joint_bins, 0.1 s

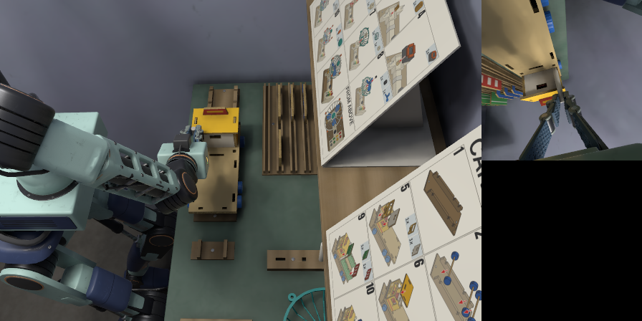R joints 57 41 40 138 45 45 -153, 318 133 139, -3 87 -50, -100 -3 0, 11. Torso joints 344. Base. Camera 515 -562 1024, -8 57 -82, 100 3 -7

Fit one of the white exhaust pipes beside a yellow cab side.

127 129 128 128 128 127 127 1 128 128 128 128
